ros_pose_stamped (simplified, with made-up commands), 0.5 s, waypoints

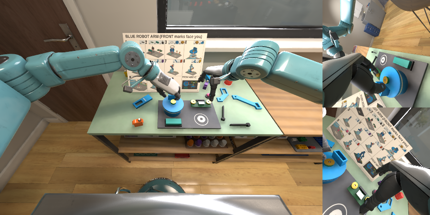R 530 -198 937, 3 0 -100, 99 17 2, 96, tips 16 -12 123, 24 105 124, 6 105 125. L 486 -36 930, 31 -15 -94, 36 93 -3, 21, tips 15 -22 124, 15 -72 126, 7 -44 74. Base. Camera 174 0 1274, 59 0 -80, 1 -100 0
right_pose: {position: {x: 0.5296, y: -0.1985, z: 0.9372}, orientation: {x: 0.644, y: 0.765, z: 0.007, w: 0.011}}
right_gripper: {position: 0.0960}
right_thumb: {thumb_x: 0.0156, thumb_y: -0.0119, thumb_z: 0.1232}
right_index: {index_x: 0.0239, index_y: 0.1054, index_z: 0.1243}
right_middle: {middle_x: 0.0062, middle_y: 0.1053, middle_z: 0.1252}
left_pose: {position: {x: 0.4857, y: -0.0362, z: 0.9298}, orientation: {x: 0.177, y: 0.968, z: -0.048, w: 0.169}}
left_gripper: {position: 0.0214}
left_thumb: {thumb_x: 0.0150, thumb_y: -0.0215, thumb_z: 0.1241}
left_index: {index_x: 0.0153, index_y: -0.0722, index_z: 0.1257}
left_middle: {middle_x: 0.0067, middle_y: -0.0436, middle_z: 0.0737}
base: {forward: 0.0000, left: 0.0000, turn_left: 0.000}

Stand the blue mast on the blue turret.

right_pose: {position: {x: 0.5303, y: -0.1086, z: 0.9300}, orientation: {x: 0.576, y: 0.817, z: 0.001, w: 0.007}}
right_gripper: {position: 0.0745}
right_thumb: {thumb_x: 0.0150, thumb_y: -0.0001, thumb_z: 0.1252}
right_index: {index_x: 0.0238, index_y: 0.0917, index_z: 0.1256}
right_middle: {middle_x: 0.0063, middle_y: 0.0906, middle_z: 0.1252}
left_pose: {position: {x: 0.4861, y: 0.0263, z: 0.9548}, orientation: {x: 0.177, y: 0.968, z: -0.048, w: 0.169}}
left_gripper: {position: 0.0216}
left_thumb: {thumb_x: 0.0149, thumb_y: -0.0216, thumb_z: 0.1241}
left_index: {index_x: 0.0152, index_y: -0.0712, index_z: 0.1257}
left_middle: {middle_x: 0.0067, middle_y: -0.0437, middle_z: 0.0739}
base: {forward: 0.0002, left: -0.0001, turn_left: 0.000}
